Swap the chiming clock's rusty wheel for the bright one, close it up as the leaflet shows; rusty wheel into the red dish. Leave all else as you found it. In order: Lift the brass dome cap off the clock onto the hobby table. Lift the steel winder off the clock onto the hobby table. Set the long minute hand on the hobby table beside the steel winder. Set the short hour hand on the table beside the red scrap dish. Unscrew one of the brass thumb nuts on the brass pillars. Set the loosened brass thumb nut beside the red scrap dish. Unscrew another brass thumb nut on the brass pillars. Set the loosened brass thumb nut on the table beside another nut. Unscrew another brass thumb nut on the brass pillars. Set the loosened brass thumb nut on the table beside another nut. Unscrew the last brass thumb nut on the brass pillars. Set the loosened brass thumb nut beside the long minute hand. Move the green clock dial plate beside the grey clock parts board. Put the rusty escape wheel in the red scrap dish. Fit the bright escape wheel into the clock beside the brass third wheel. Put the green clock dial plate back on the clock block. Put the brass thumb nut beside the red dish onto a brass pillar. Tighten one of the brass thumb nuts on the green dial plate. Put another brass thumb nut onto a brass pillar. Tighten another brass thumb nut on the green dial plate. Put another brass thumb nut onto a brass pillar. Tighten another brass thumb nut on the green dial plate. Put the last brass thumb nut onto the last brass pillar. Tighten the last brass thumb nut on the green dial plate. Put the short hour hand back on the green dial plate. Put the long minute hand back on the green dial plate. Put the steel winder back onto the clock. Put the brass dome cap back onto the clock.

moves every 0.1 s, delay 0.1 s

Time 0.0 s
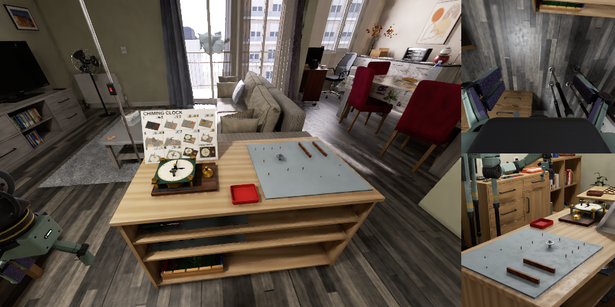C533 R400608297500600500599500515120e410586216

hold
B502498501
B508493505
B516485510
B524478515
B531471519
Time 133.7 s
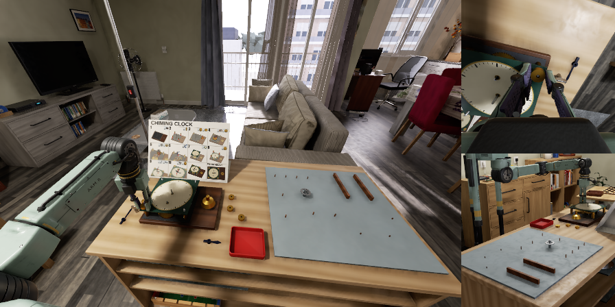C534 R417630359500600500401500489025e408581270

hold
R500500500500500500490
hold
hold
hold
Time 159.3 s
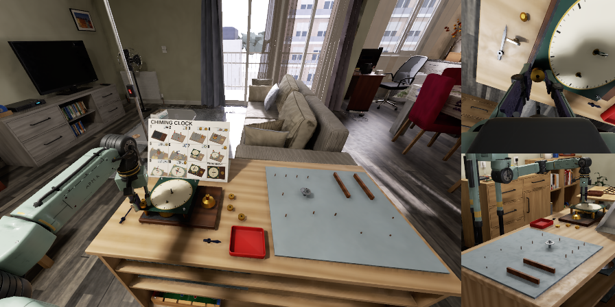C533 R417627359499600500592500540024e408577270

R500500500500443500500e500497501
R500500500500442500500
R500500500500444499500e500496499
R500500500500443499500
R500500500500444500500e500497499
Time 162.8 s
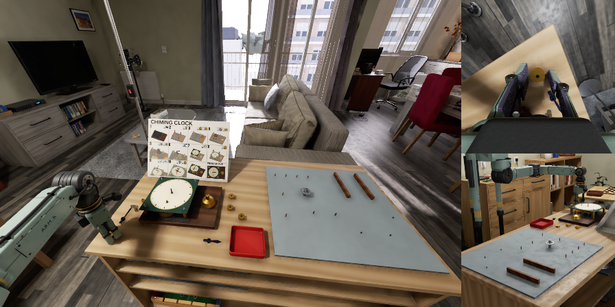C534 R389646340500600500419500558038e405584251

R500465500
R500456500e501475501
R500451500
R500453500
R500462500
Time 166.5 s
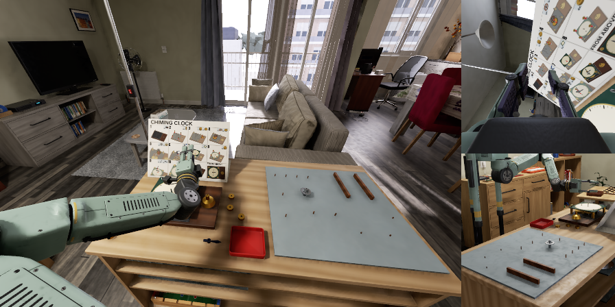C534 R462597393492498600517599503038e414553273

R541507495498515513500e500502503
R523504497499509507500e500502502
R510501498
hold
hold
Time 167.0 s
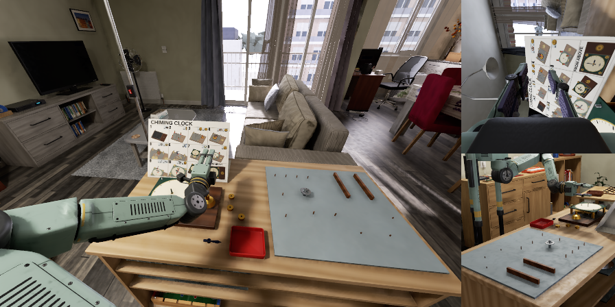C533 R478599391511500599500600500038e415554276

hold
hold
R490504495e492511487
R479507488500500500482e485522472
R465511480
R456514473
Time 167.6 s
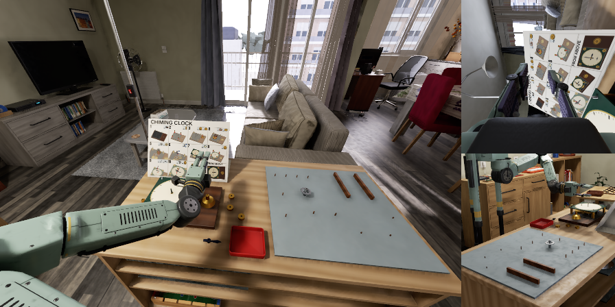C534 R472601388511500599500600500034e412557270

R450518466e487520436
R449519461e492522431
R451518457e498525426
R455518454e505530423
R459519449e514536421
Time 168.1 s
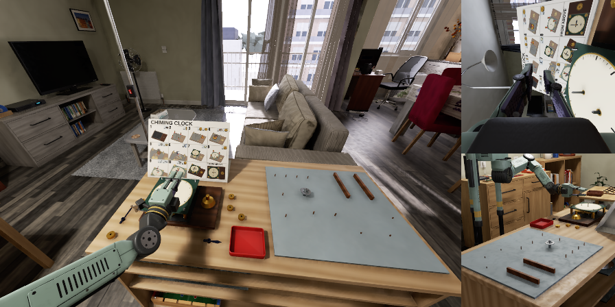C533 R449609371511500599500600500020e406569237

R465520447e521538422
R479525454e521534441
R492532465
R500536481
R501532494
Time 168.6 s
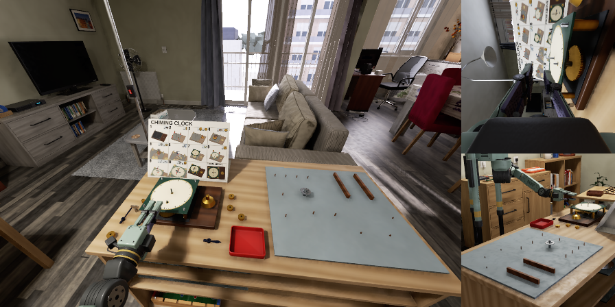C533 R434623346511500599500600500020e415585204

R501529500
R501523501
R500514500
hold
hold
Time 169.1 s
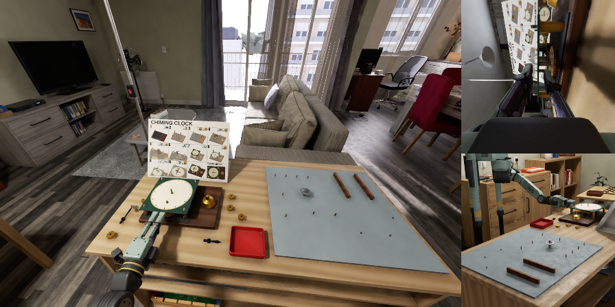C534 R435635346511500599500600500020e415592206

hold
R501500509
R502500517
R502499522
R502499520
R502499512500499501500
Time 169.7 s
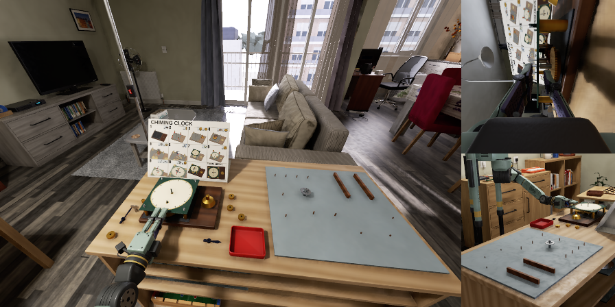C534 R435635351511500599500600500020e413596210

R501500504
R500500500
R500500500500500500480
hold
hold
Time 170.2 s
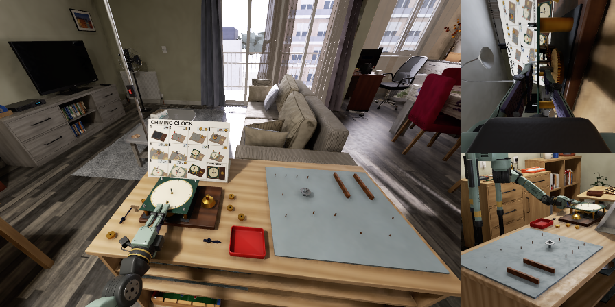C533 R436634355510500599499600500020e413599212

hold
hold
hold
hold
R500500500500500500500
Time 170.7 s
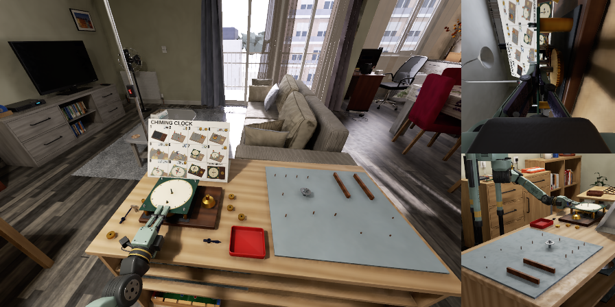C534 R436634355511500599500600500004e413599212

hold
hold
R499494500
R499487500
R500482500
